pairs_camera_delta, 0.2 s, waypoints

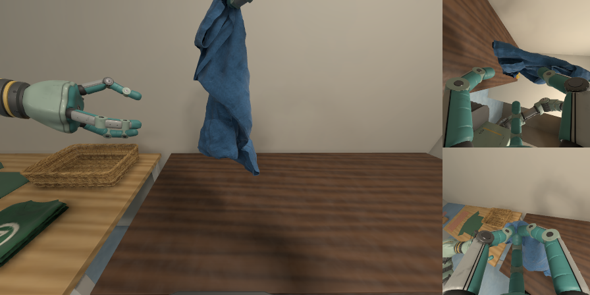R 23 -275 264, -55 3 83, 68 59 43, 0, tips 0 -8 146, 10 5 143, -4 4 147. L -198 -68 330, 84 7 54, 1 -99 11, 83, tips 0 50 147, 43 -25 146, -43 -25 147. Base. Head 0 28. Camera 1311, 0 -88 -47

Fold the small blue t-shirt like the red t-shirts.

R: position x=+2 y=+1 z=+3 rotation rx=-0.1 ry=-6.3 rz=-3.6 grip=+40 thumb thumb_x=+0 thumb_y=+31 thumb_z=-24 index index_x=-30 index_y=-17 index_z=-27 middle middle_x=+37 middle_y=-23 middle_z=-40 | L: position x=-1 y=+0 z=+0 rotation rx=-0.4 ry=+0.0 rz=+0.1 grip=+1 thumb thumb_x=+0 thumb_y=+0 thumb_z=+0 index index_x=+0 index_y=-1 index_z=+0 middle middle_x=+0 middle_y=+0 middle_z=+0 | base forward=+0 left=+1 turn_left=+0.0 | head pan=+0.0 tilt=+0.1
